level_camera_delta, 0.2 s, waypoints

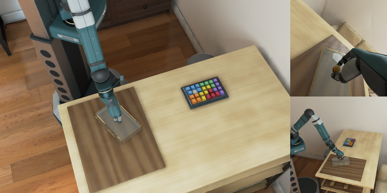R -153 1311 676, 4 100 1, 31 0 -95, 10, tips 16 29 124, 16 64 125, 6 44 63. Base. Camera 1372, -2 86 51, 100 2 0

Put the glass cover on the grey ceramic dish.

R498499491494481513490t501515496i502486496m500500500 B500500500
